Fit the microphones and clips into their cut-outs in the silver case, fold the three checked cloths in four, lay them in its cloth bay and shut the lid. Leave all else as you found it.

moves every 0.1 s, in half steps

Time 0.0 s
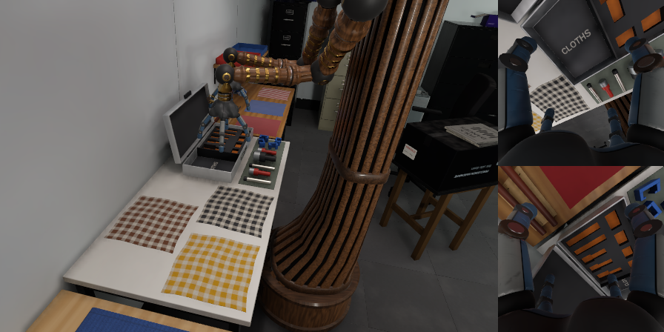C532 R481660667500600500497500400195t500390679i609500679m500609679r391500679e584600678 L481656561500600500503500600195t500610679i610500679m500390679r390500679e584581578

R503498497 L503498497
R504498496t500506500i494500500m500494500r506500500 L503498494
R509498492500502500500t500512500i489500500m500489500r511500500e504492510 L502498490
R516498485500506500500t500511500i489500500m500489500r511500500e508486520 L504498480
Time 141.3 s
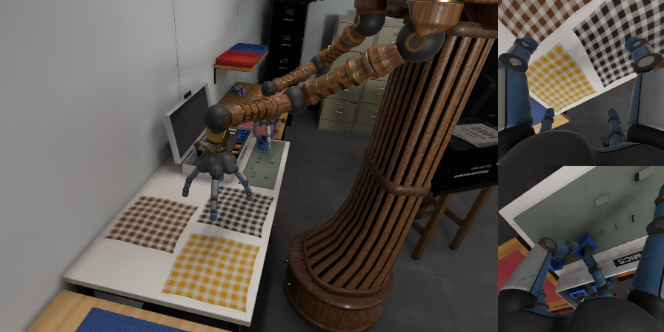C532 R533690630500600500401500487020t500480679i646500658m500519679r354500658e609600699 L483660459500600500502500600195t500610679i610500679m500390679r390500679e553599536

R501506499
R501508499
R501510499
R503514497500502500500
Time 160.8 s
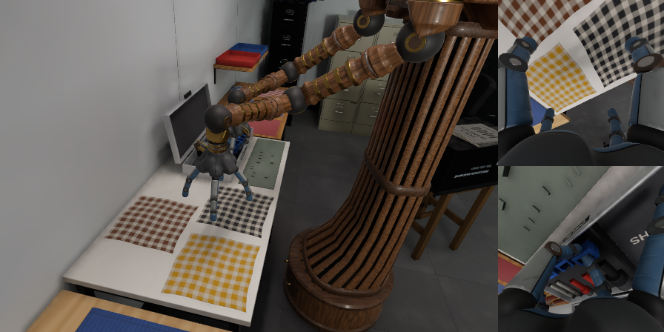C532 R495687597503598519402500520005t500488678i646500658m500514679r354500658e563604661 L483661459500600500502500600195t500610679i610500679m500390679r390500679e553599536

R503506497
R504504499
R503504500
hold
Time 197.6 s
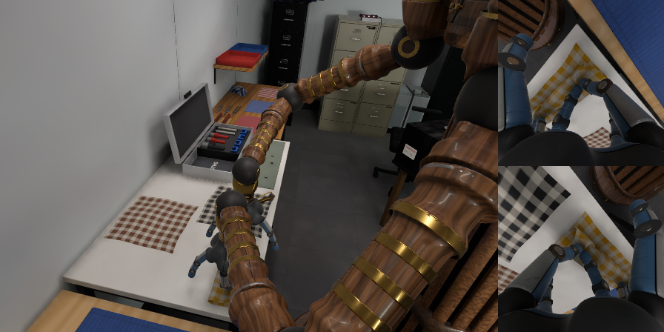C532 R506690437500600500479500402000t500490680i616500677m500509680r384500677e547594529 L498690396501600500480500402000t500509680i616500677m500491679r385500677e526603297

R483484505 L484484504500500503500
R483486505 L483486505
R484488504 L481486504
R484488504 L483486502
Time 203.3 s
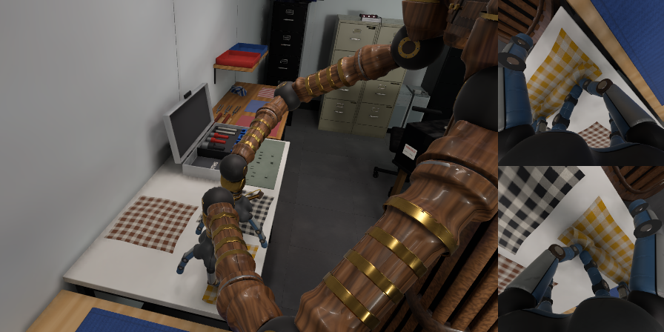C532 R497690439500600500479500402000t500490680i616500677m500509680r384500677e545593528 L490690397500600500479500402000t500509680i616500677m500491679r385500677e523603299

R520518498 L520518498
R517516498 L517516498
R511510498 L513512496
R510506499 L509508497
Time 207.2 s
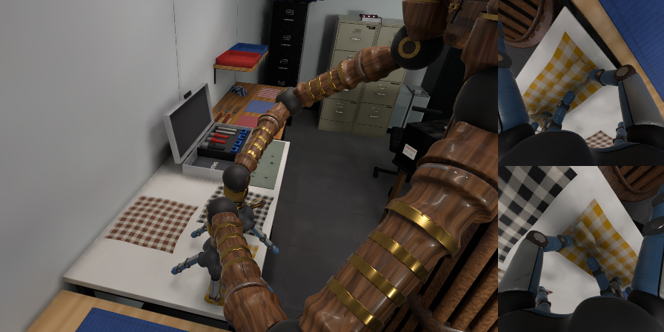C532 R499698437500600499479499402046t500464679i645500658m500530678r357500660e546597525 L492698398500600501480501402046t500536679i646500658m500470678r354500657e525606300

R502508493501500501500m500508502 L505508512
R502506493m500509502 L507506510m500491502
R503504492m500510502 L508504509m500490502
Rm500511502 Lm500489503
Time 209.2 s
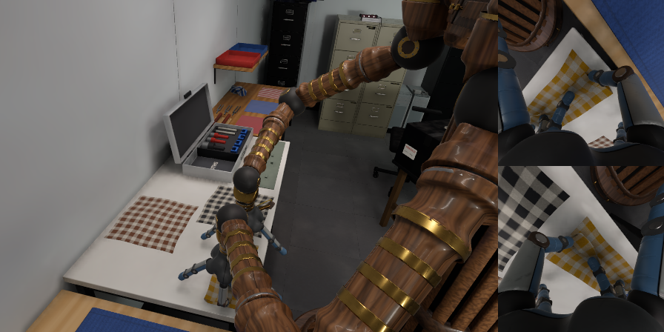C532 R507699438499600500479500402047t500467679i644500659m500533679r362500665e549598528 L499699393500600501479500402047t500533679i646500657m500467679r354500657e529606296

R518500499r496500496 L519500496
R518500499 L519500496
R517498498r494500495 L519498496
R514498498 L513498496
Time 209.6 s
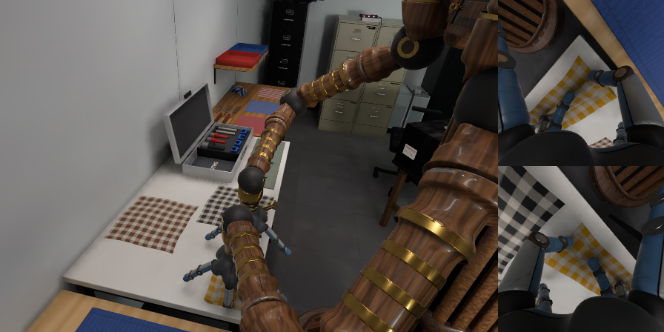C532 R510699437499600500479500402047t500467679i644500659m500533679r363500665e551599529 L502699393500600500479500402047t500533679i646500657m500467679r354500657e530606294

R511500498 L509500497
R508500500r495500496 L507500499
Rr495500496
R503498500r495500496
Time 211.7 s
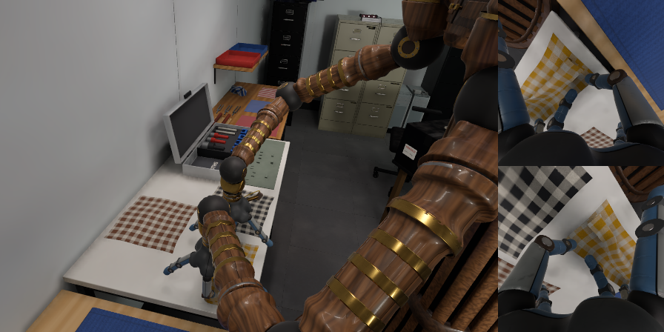C532 R496694442500600500480500402030t500475679i637500665m500524678r360500663e546593528 L487694394500600500479500402029t500524679i646500657m500475679r354500658e523603298

R490522504r495500496 L489522502
R497522503r496500497 L497520500
R501516501i505500496r499500499 L501516501
R503508500i505500496 L501510501
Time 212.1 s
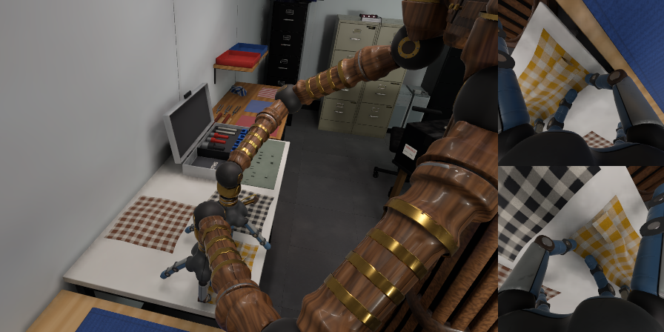C532 R494699443500600500480500402030t500475679i642500661m500524678r354500658e546595527 L485699394500600500479500402029t500524679i646500657m500475679r354500658e524604300

R503504500 L503504500
L503500500
Ri502500498
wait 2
R503500500i503500497 L503500500
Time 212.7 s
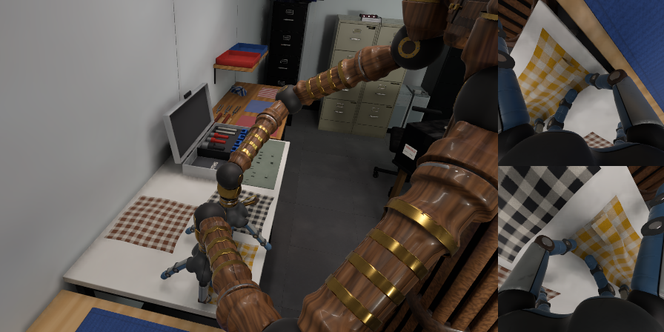C532 R494699443500600500480500402030t500475679i644500660m500524678r355500659e546595527 L485699394500600500479500402029t500524679i646500657m500475679r354500658e524604300

R503502500m499501501 L503502500
hold
R501500501
R501502501 L500502500
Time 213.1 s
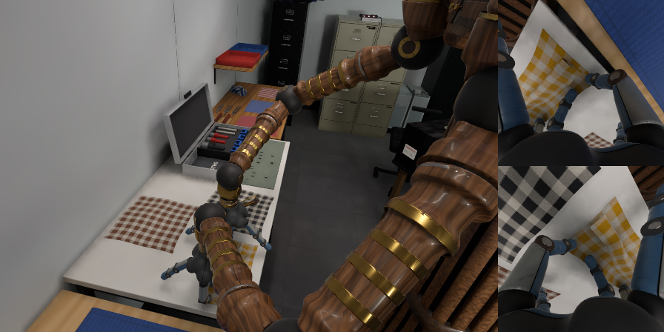C532 R494700443500600500480500402030t500475679i644500660m500525679r355500659e546596526 L485700394500600500479500402029t500524679i646500657m500475679r354500658e524604300

hold
hold
L503500500
Rm501500500
R503500500 Lm500499501
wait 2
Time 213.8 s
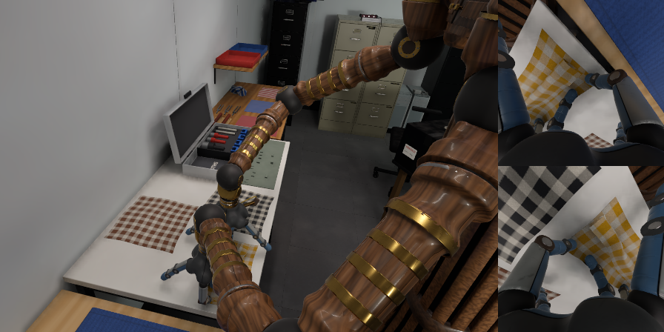C532 R494700443500600500480500402030t500475679i644500660m500525679r355500659e546596526 L485700394500600500479500402030t500524679i646500657m500475679r354500658e524605300

hold
Rt500503500i502500498m500497500 Lt500498500m500503500
R500500497t500506500m500494500 L503500503t500495500m500506500
R500502494 L503502506
R500502494t500506500m500494500 L504502507t500495500m500506499
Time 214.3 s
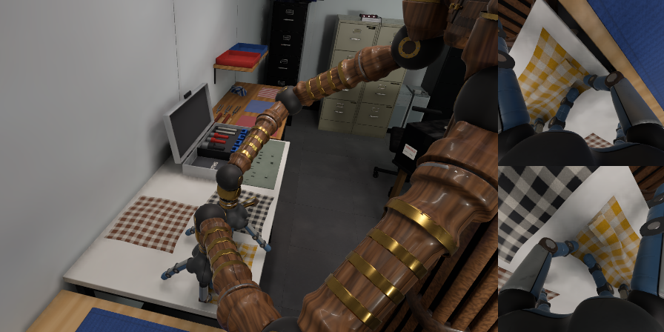C532 R494700442500600500480500402020t500480679i643500661m500520679r355500659e546596526 L485701395500600501479501402020t500520679i646500657m500480679r354500658e524605301

R502502496t500506500m500494500 L504502507t500495500m500506499
R500502494t500506500m500494500 L503502506t500495500m500505500
R500504494t500506499m499494499 L503502506t500495500m500505500
R502504493t500506499m499494499 L504502507m500505500
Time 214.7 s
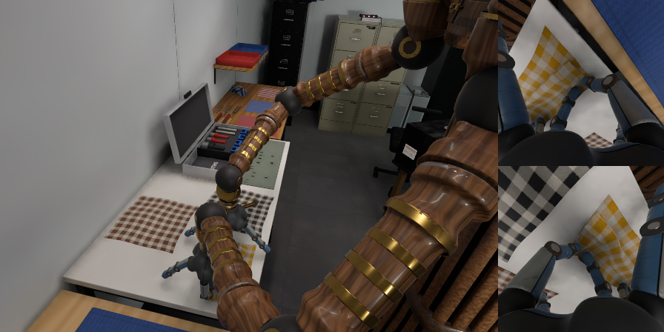C532 R493700440500600500480500402007t500487679i643500661m501514679r355500659e545596525 L485701396500600500479500402010t500515679i646500657m500485679r354500658e524605302

R503502494t500506500m499494500 L504504507t500500499m500506499
R502502496t500505500 L503502506m500505500
R502502496t500505500m500495500 L503502506t500502500m500505500
Rt500503498 Lm500505500
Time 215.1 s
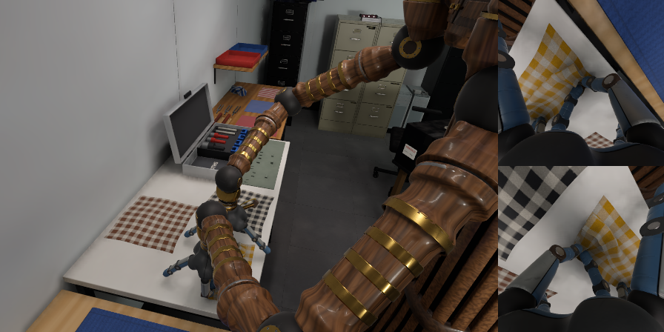C532 R493700439500600500480500402000t500490681i643500661m500510680r355500659e545597524 L485701398500600500479500402005t500516679i646500657m500492679r354500658e523606303

R501504499t500511494i501500499m500485492r501500500 L503504500m500506502
R501504499t500520488i498500502m500474483r504500504 Lm500506502
Rt500525485i494500505m500468477r508500506 Lt500495498i499500501m500506497
Rt500525484i492500506r508500506 L500506497t500486493i494500505m500515487r505500505
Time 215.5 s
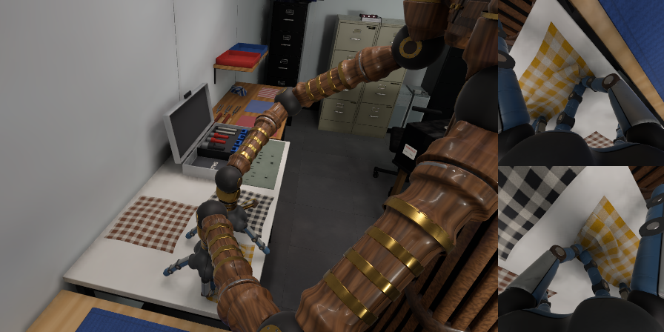C532 R493700439500600500480500402000t500491680i639500664m500509680r362500665e545597524 L486701398500600501479501402000t500516679i646500658m500498679r354500658e523606303

Ri491500506r508500506 L500504497t500480488i493500506m500524479r508500506
R503502500i493500505r508500505 Lt500479487i492500506m500526479
Ri492500505r508500505 Li492500506m500523482r510500508
Ri492500505r507500504 L503498500i492500506r506500504
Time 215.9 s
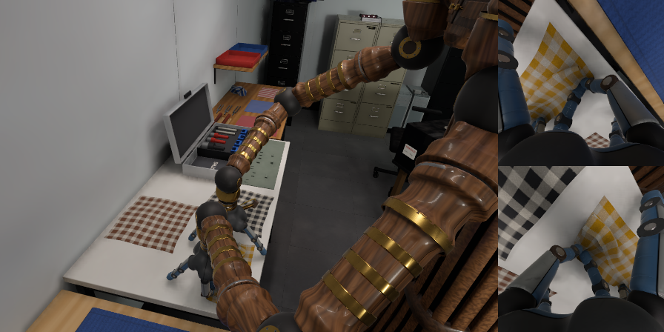C532 R493700439500600500480500402000t500491680i629500671m500509680r372500671e545597524 L485701397500600500479500402000t500512678i636500665m499500676r367500669e523606303

Rr508500504 Li492500505r503500502
Ri495500503r507500504 Li492500505r502500501
Ri496500502r506500503 Li492500505r505500503
Rr506500503 L503498500i492500505
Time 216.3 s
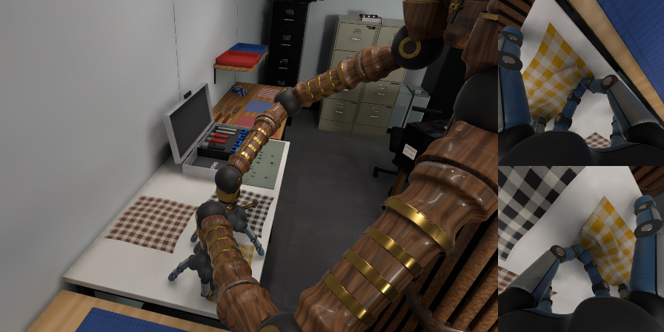C532 R493700439500600500480500402000t500491680i622500675m500509680r380500675e545597524 L485701397500600500479500402000t500513678i627500672m499499676r372500671e523606303

R503496500r504500502 L503494500i491500505r505500503
R503490500i498500501r503500501 L503488500i493500504r504500502
R506480500i498500501r502500501 L506478500i495500503r504500502
R506472500 L506470500i496500502
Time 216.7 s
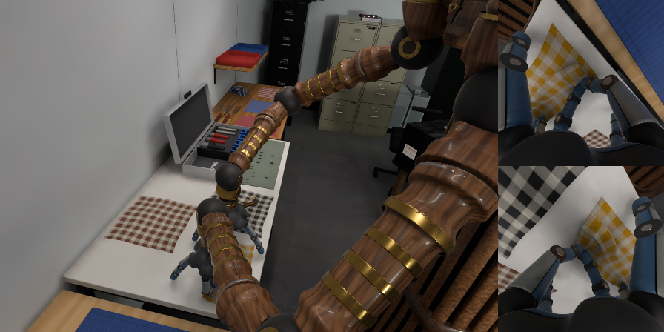C532 R494698439500600500480500402000t500491680i620500676m500509680r384500677e545596524 L486698397500600500479500402000t500513678i619500676m499499676r377500674e523605302

R507464499i498500501 L506462500i498500501r503500502
R509458497 L507456499i499500500r503500502
R510454499 L510454499i499500500r503500501
R510456499 L510456499r500500499
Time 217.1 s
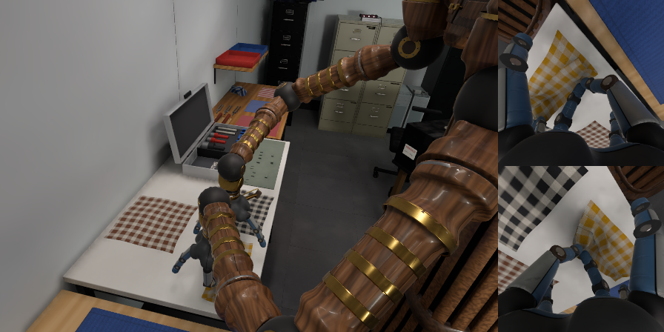C532 R495688439500600500480500402000t500491680i619500676m500509680r384500677e544593527 L487688397500600501479500402000t500513678i616500677m499499676r381500676e522602300

R513458499499500499500 L511456500i499500500r500500499
R514458498e494482511 L514456498r503500501
R516458499e493480510 L517458498t500487492i493500503m501516488r509500504
R517458498 L519458496497500500500t500494496i491500504m501507494r509500504
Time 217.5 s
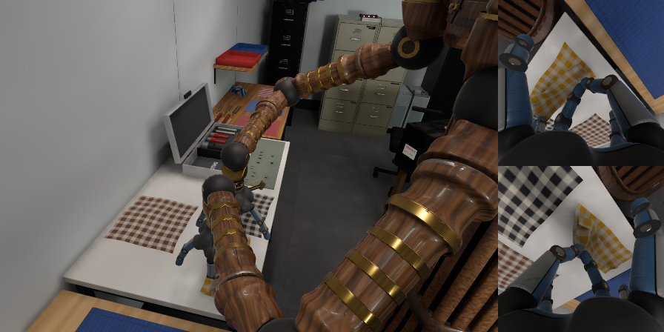C532 R498679438500600499480499402000t500491680i618500676m500509680r384500677e544589530 L490679397500600500479500402000t500513678i613500678m500499677r385500677e522600297

R519458496500502500500 L519458496t500500499i492500503m501498500r509500504
R519458496 L518458499t500501500i506500497m500498500r497500498
R517464498 L517464498i515500493r488500495
R513472499 L514470498t500500499i518500492r484500492
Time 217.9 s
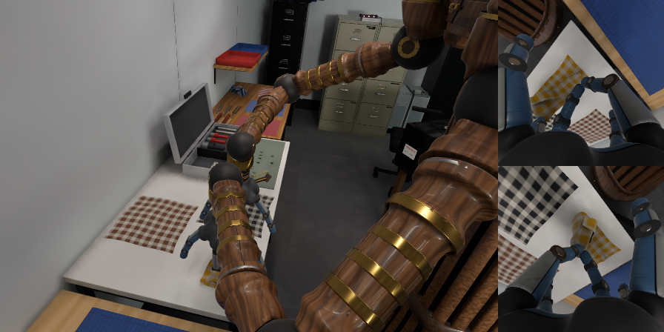C532 R501670438500600499479499402000t500491680i618500676m500509680r384500677e544587532 L494670396499600500479499402000t500514678i618500676m500496677r382500676e521598296

R510480499 L510478499t500501501i531500480m500496502r469500480
R507486499 L507486499t500499501i525500483
R506492500
Lt500496500m500499501
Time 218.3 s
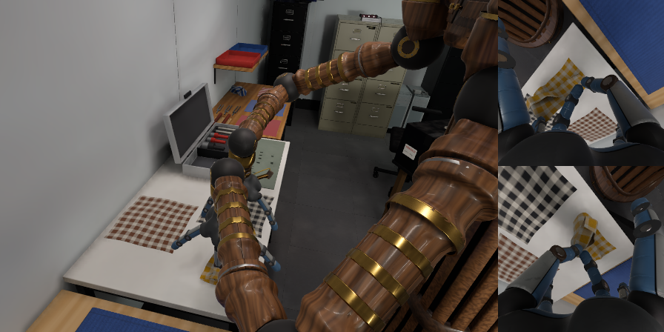C532 R502668438500600500479499402000t500491680i618500676m500509680r384500677e544586533 L494668396500600499479499402001t500514679i645500658m500493679r355500658e521597295

L503498503t500496500
Lt500496500
Lt500496500m500501500
Lt500495497i499500501m500508496r501500501
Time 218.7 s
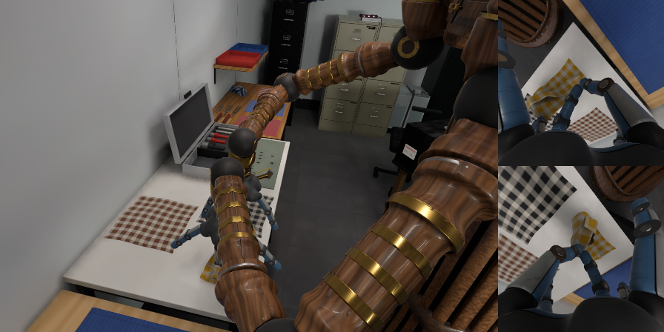C532 R502668438500600500479500402000t500491680i618500676m500509680r384500677e544586533 L495668396500600499479499402000t500509679i646500658m500492680r354500658e520597295

Lt500488492i495500505m500520488r506500505
Lt500488492i493500506m500520487r508500506
Lt500495497i492500506m500509495r508500506
Lt500499499i490500508m500504498r508500506
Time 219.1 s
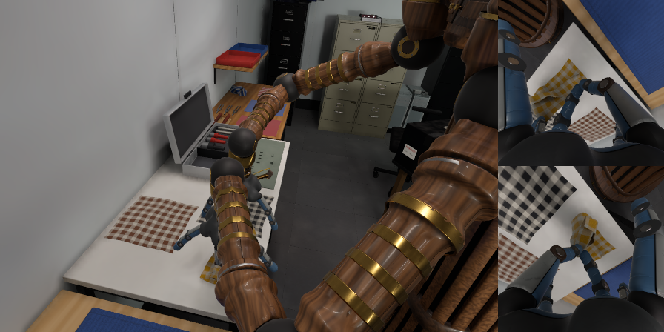C532 R502668438500600500479500402000t500491680i618500676m500509680r384500677e544586533 L495668396500600499479499402000t500509678i635500667m500494679r362500664e520597295

Li497500502m500503498r508500505
Li502500498r506500504
Li504500497r505500503
Lt500498499i502500498r502500502
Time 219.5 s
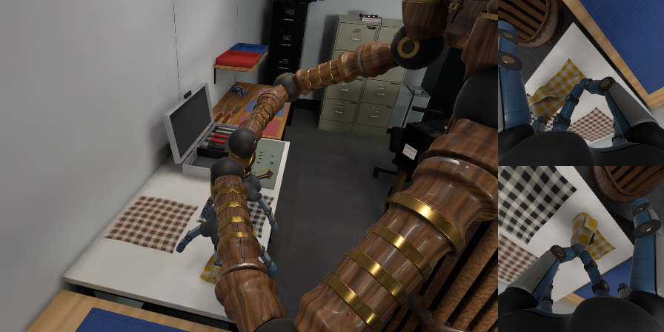C532 R502668438500600500479500402000t500491680i618500676m500509680r384500677e544586533 L495668396500600499479499402000t500510678i635500666m500494679r370500669e520597295

R498504504 L500504503t500503499i503500497m500498499r497500499
R494510508 L496510507t500511500i507500494m500487500r489500493
R490520512 L488516514t500516501i511500491m500481500r486500490
R485528519 L484522521t500513501m500482501r489500491
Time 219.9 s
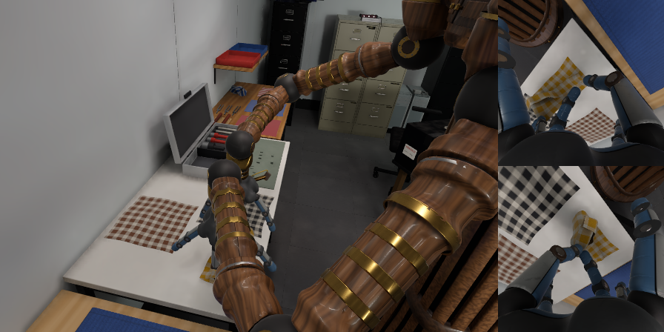C532 R500672439500600500479500402000t500491680i618500676m500509680r384500677e544587533 L492671398500600499479499402022t500522679i643500660m500481678r358500661e520598297

R479538525 L479532525m500489501
R476542527e506504503 L476536527t500501500r497500497
R478544529e504504502 L473538530m500499501
R476544530e506508500 L473538530
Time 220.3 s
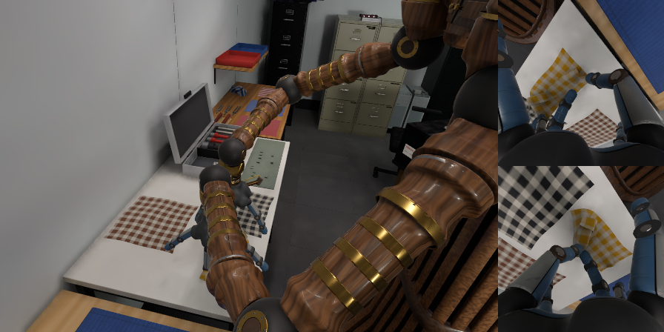C532 R495681446500600500479500402000t500491680i618500676m500509680r384500677e546588534 L487679404501600499479499402032t500526679i646500658m500474679r354500658e517600304

R475544529e506510497 L475538529
R476544527 L475536529t500499500m500501500
R481538523 L479530525
R484532521 L484526521
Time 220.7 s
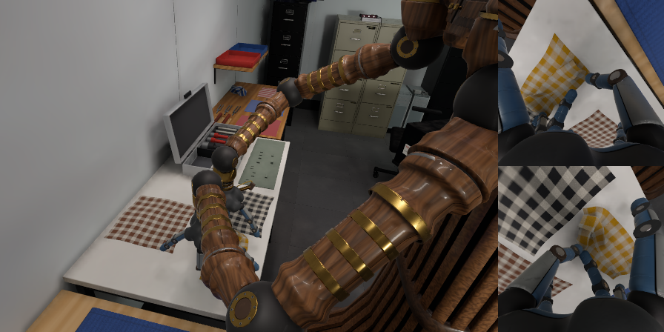C532 R489691451501600499479500402000t500491680i618500676m500509680r384500677e547590533 L481687410501600499479499402031t500525679i646500658m500475679r354500657e515602312

R490522515 L488518514
R494512508 L493510510
R497504503
L501500501
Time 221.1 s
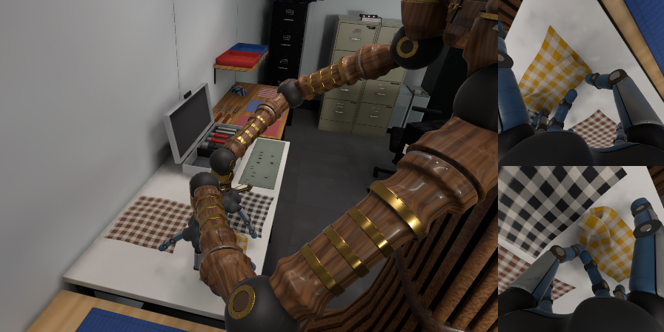C532 R488694453500600499479499402000t500491680i618500676m500509680r384500677e548591533 L479689412500600499479499402030t500525679i646500658m500475679r354500657e514603315

hold
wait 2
L501504499
L500512500
L500522500e497502508
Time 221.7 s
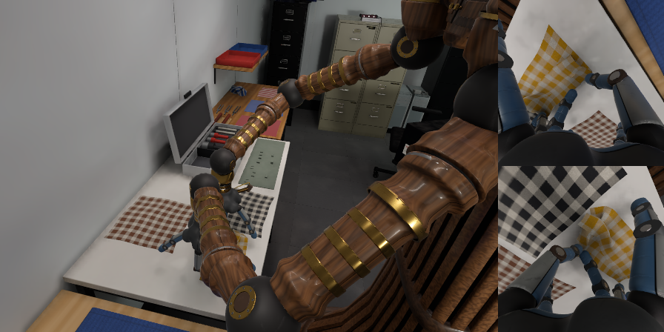C532 R488694453500600499479499402000t500491680i618500676m500509680r384500677e548591533 L479691412500600499479499402030t500525679i646500658m500475679r354500657e514603316

L499528501
L499530501
L500530500
L501522501
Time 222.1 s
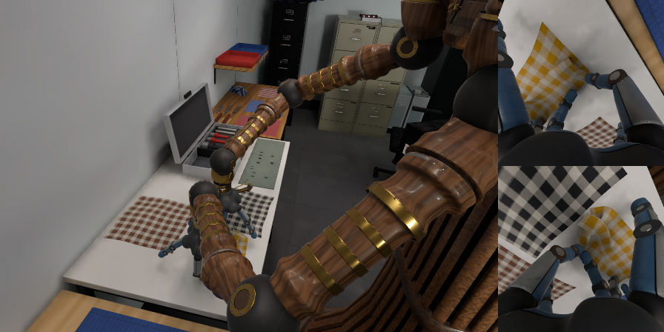C532 R488694453500600499479499402000t500491680i618500676m500509680r384500677e548592533 L478698412500600499479499402030t500525679i646500658m500475679r354500657e515605318

L501514501
L501506501
hold
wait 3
L503500500
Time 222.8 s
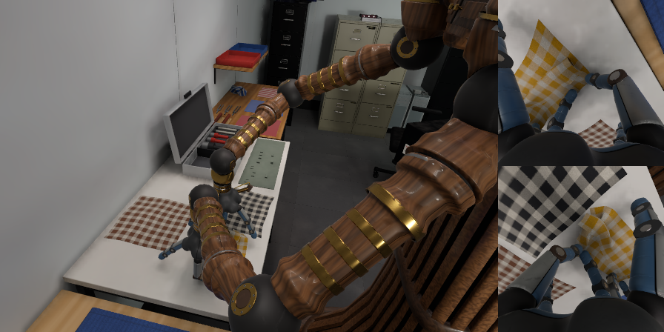C532 R488694453500600499479499402000t500491680i618500676m500509680r384500677e548592533 L478700413500600499479499402030t500525679i646500658m500475679r354500657e515606318

L503502500
L501502499
hold
L501500499
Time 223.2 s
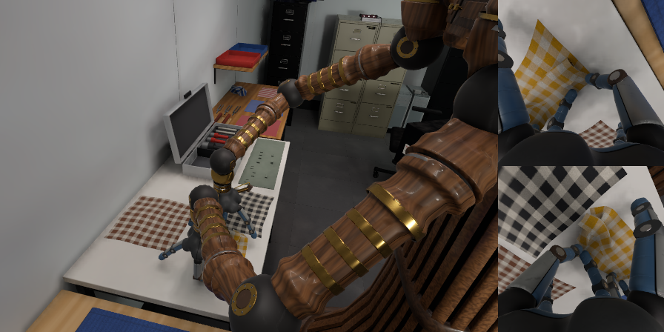C532 R488694453500600499479499402000t500491680i618500676m500509680r384500677e548592533 L478700413500600499479499402030t500525679i646500658m500475679r354500657e515606318

L503502500
L503502500
L501502499
Lm501500500
hold
hold
L503504500t500501500
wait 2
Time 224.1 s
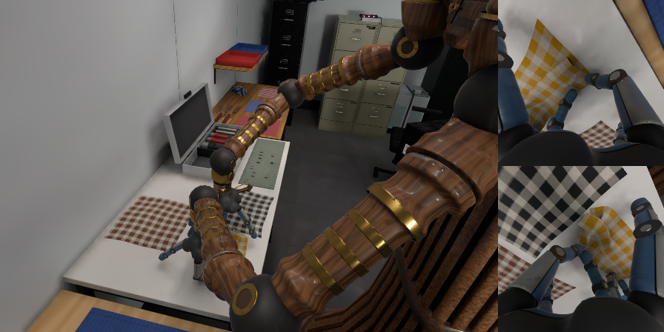C532 R488694453500600499479499402000t500491680i618500676m500509680r384500677e548592533 L478701413500600499479499402029t500524679i646500658m500476678r354500657e516606319

hold
Lt500501501
hold
L501504499
hold
hold
Lt500502501
Lm500498501
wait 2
Lt500496500m500504500
hold
Lt500495500m500504500
L503502497t500496500m500504500
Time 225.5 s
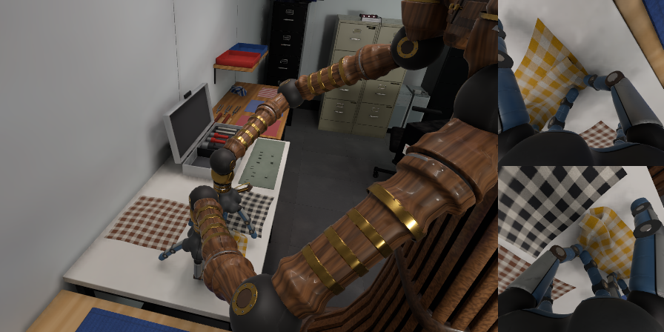C532 R488694453500600499479499402000t500491680i618500676m500509680r384500677e548592533 L478701413500600499479499402020t500520678i646500658m500480678r354500657e516606319

Lt500496501m500503501
L501504499t500496501m500504501
Lt500496500m500504500
L503504500t500495500m500505500
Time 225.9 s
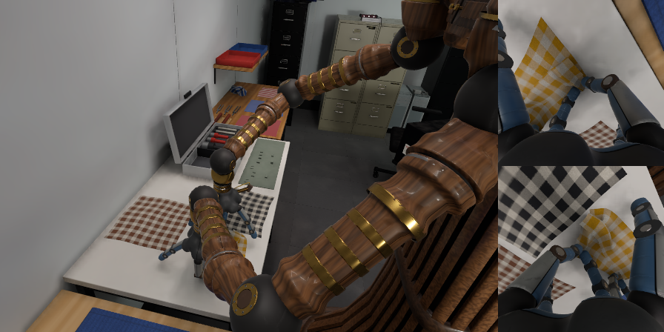C532 R488694453500600499479499402000t500491680i618500676m500509680r384500677e548592533 L478701413500600499479499402010t500514679i646500658m500485679r354500657e516606319

Lt500495500m500505500
hold
Lt500496500m500504500
Lt500501500m500505500
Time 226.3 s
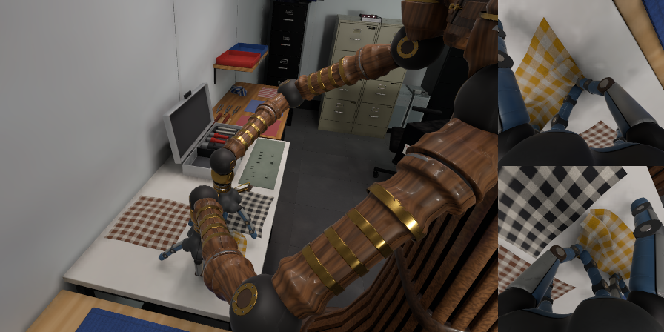C532 R488694453500600499479499402000t500491680i618500676m500509680r384500677e548592533 L478701413500600499479499402001t500510679i646500658m500489679r354500657e516606319

Lt500496498m500505497
Lt500487493i495500505m500517490r506500505
Lt500479488i492500506m500525482r508500506
L501502499t500478486m500529479r508500506
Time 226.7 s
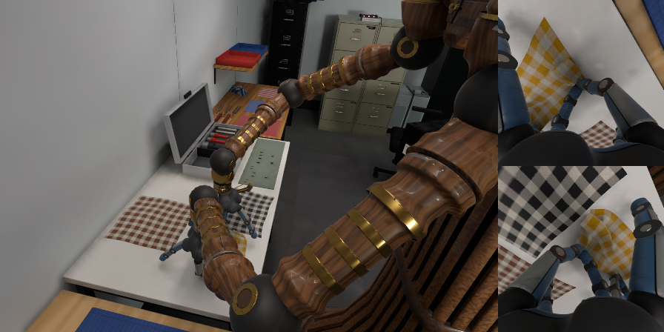C532 R488694453500600499479499402000t500491680i618500676m500509680r384500677e548592533 L478701413500600499479499402000t500509679i643500660m500490679r359500661e516606319

L501504499i490500508r508500506
Li494500504r508500506
Li497500502r508500505
Li498500501r508500505
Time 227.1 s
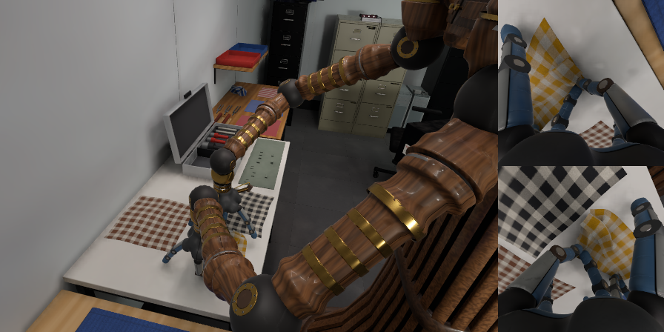C532 R488694453500600499479499402000t500491680i618500676m500509680r384500677e548592533 L478701413500600499479499402000t500509679i628500671m500490679r368500668e516606319

Lr508500505
Lr508500504
Lr508500504
Li504500497r507500504
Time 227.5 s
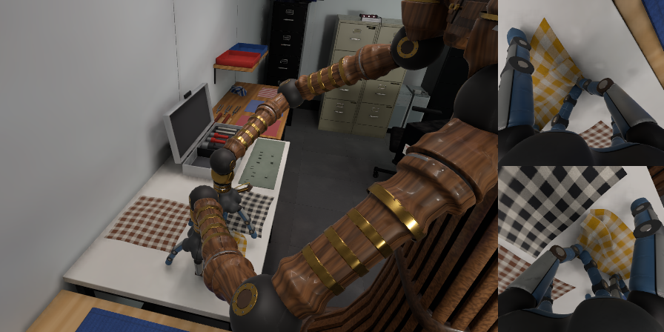C532 R488694453500600499479499402000t500491680i618500676m500509680r384500677e548592533 L478701413500600499479499402000t500509679i625500674m500490679r378500673e516606319

hold
Lr505500503
hold
hold
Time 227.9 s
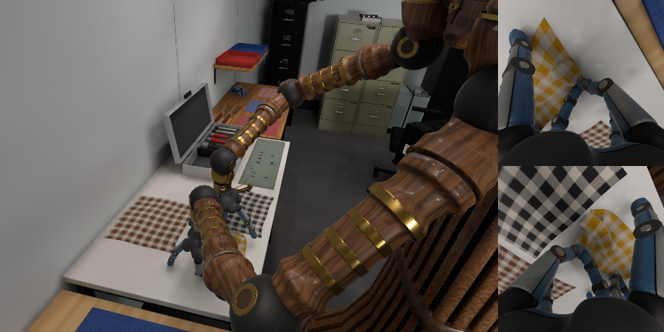C532 R488694453500600499479499402000t500491680i618500676m500509680r384500677e548592533 L478701413500600499479499402000t500509679i623500675m500490679r384500677e516606319

hold
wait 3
R500492500 L501494499
R499482499 L502484496
R496472496 L500468494
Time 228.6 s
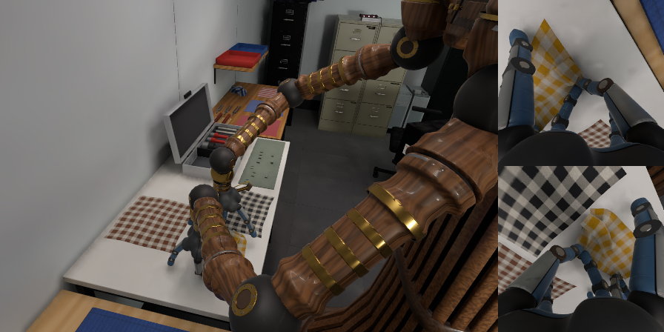C532 R487692453500600499479499402000t500491680i618500676m500509680r384500677e548591533 L478699412500600499479499402000t500509679i623500675m500490679r384500677e515606318

R493462493 L497452494
R485454490 L493440490
R479448487e472472491 L488434487
R474448484 L478434485
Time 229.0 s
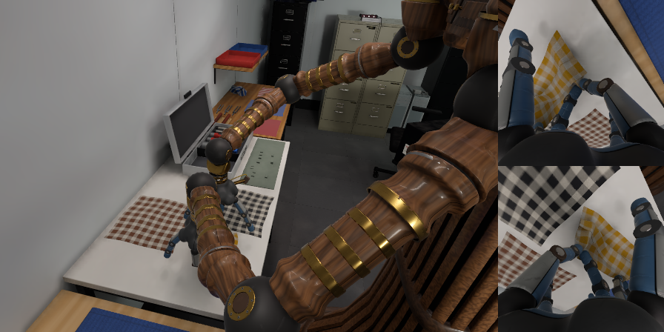C532 R484682451500600499479499402000t500491680i618500676m500509680r384500677e544586533 L476687411499600500479499402000t500509679i623500675m500490679r384500677e513601314

R471450483 L472436482
R470452482 L468438480
R470452482 L467442479e478466488
R475458485 L471448481e479466489
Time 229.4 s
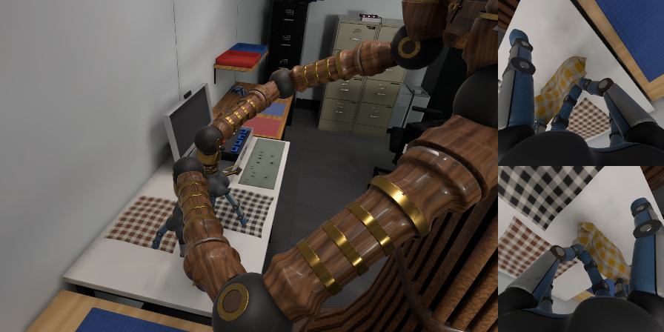C532 R478673448500600500479500402000t500491680i618500676m500509680r384500677e538581530 L470675407500600500479499402000t500509679i623500675m500490679r384500677e510595310

R481466488 L477456484
R485474492 L482468489
R492482494 L489480494
L497490497
